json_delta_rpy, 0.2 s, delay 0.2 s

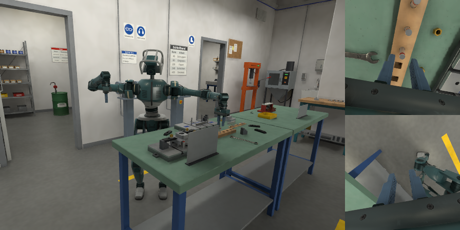R 317 -362 223, 0 0 -100, -97 -24 0, 26. L 517 548 97, 0 -1 -100, -79 -62 0, 30. Base. Camera 1966 80 502, -97 6 -23, 6 100 3

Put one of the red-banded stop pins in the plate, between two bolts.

{"left": {"position": {"x": 0.9, "y": 0.5, "z": -21.7}, "rotation": {"roll": 0.2, "pitch": 0.1, "yaw": -0.3}}}
